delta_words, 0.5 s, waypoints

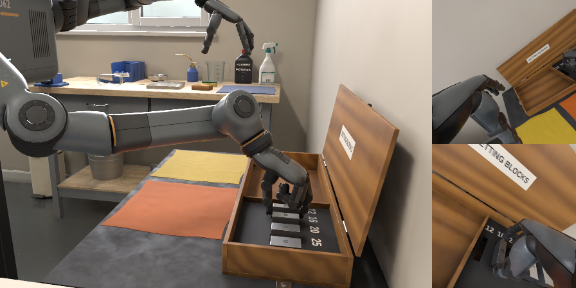R 145 329 680, 0 100 1, 94 0 -35, 28, tips 17 15 124, 26 75 125, 6 45 64, -14 43 56. L 30 31 1050, 0 100 0, -99 0 11, 96, tips 17 12 122, 29 -106 124, 6 -106 125, -18 -106 121. Base. Camera 368, 0 27 96, 100 -1 0

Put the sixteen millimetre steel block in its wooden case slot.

R left 1 up 1 tipaway 0 open 5t500497500i500503500m500500500r500500500 L left 1 close 36t500478502i498523501m500523500r502523500 B500500500
